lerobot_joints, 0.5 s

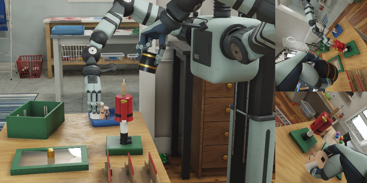R joints 117 19 41 90 8 -25 -82, 526 -27 113, 1 0 -100, 19 98 0, 43, tips 13 15 104, 17 71 105, 3 69 105, -11 64 102. L joints 156 71 56 110 65 -33 -111, 447 290 335, 29 7 -96, -37 93 -5, 45, tips 13 -11 105, 20 -69 105, 6 -68 105, -8 -36 46. Torso joints 715. Base. Camera 839 1337 530, -31 -92 -25, -95 32 0
{"right_j1.pos": 116.7, "right_j2.pos": 18.5, "right_j3.pos": 40.6, "right_j4.pos": 90.2, "right_j5.pos": 8.3, "right_j6.pos": -24.8, "right_j7.pos": -81.5, "right_grip.pos": 53, "right_thumb_x.pos": 12.6, "right_thumb_y.pos": 14.6, "right_thumb_z.pos": 104.3, "right_index_x.pos": 17.4, "right_index_y.pos": 70.8, "right_index_z.pos": 105.2, "right_middle_x.pos": 2.9, "right_middle_y.pos": 68.8, "right_middle_z.pos": 105.1, "right_ring_x.pos": -10.5, "right_ring_y.pos": 64.1, "right_ring_z.pos": 102.2, "left_j1.pos": 156.2, "left_j2.pos": 71.0, "left_j3.pos": 56.2, "left_j4.pos": 110.1, "left_j5.pos": 64.6, "left_j6.pos": -32.9, "left_j7.pos": -110.7, "left_grip.pos": 56, "left_thumb_x.pos": 12.8, "left_thumb_y.pos": -10.7, "left_thumb_z.pos": 104.8, "left_index_x.pos": 19.5, "left_index_y.pos": -68.7, "left_index_z.pos": 105.5, "left_middle_x.pos": 5.8, "left_middle_y.pos": -68.4, "left_middle_z.pos": 105.2, "left_ring_x.pos": -8.2, "left_ring_y.pos": -35.9, "left_ring_z.pos": 46.4, "t1.pos": 714.5, "forward.pos": 0.0, "left.pos": 0.0, "turn_left.pos": 0.0}

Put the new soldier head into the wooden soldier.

{"right_j1.pos": 128.5, "right_j2.pos": 15.8, "right_j3.pos": 50.7, "right_j4.pos": 91.9, "right_j5.pos": 15.3, "right_j6.pos": -33.5, "right_j7.pos": -73.0, "right_grip.pos": 34, "right_thumb_x.pos": 13.9, "right_thumb_y.pos": 36.2, "right_thumb_z.pos": 99.3, "right_index_x.pos": 16.9, "right_index_y.pos": 57.1, "right_index_z.pos": 103.6, "right_middle_x.pos": 3.4, "right_middle_y.pos": 59.3, "right_middle_z.pos": 103.4, "right_ring_x.pos": -10.5, "right_ring_y.pos": 63.9, "right_ring_z.pos": 102.2, "left_j1.pos": 156.2, "left_j2.pos": 71.1, "left_j3.pos": 56.2, "left_j4.pos": 110.1, "left_j5.pos": 64.6, "left_j6.pos": -32.9, "left_j7.pos": -110.7, "left_grip.pos": 37, "left_thumb_x.pos": 14.4, "left_thumb_y.pos": -31.9, "left_thumb_z.pos": 101.4, "left_index_x.pos": 18.9, "left_index_y.pos": -58.4, "left_index_z.pos": 104.3, "left_middle_x.pos": 6.2, "left_middle_y.pos": -58.4, "left_middle_z.pos": 103.1, "left_ring_x.pos": -8.2, "left_ring_y.pos": -36.0, "left_ring_z.pos": 46.3, "t1.pos": 715.0, "forward.pos": -0.2, "left.pos": -0.2, "turn_left.pos": 0.0}
